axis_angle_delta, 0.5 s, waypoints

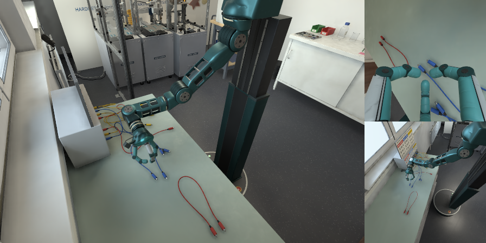R 583 141 84, -3 58 -81, 5 -81 -58, 20, tips 0 -19 137, 16 9 136, -16 9 136. Base. Camera 753 685 792, -40 -65 -64, -86 50 2

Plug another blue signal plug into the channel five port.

position: 0.1 0.3 -5.9; rotation: 0.99 -0.11 -0.09 0.2; thumb: 0.0 0.0 0.0; index: 0.0 0.0 0.0; middle: 0.0 0.0 0.0
